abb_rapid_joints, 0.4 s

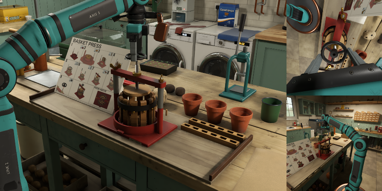R joints -8 -4 78 0 105 50, 576 75 323, 0 0 -100, 67 75 0, 81. Camera 15 -969 660, 45 80 -39, 87 -49 0
MoveAbsJ [-8.3,-4.2,78.4,-0.1,105.5,50.0], vmax, fine, tool0;
g_MoveTo 80.7;

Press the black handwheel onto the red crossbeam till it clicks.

MoveAbsJ [-8.4,-4.2,78.8,-0.1,105.1,50.0], vmax, fine, tool0;
g_MoveTo 70.8;
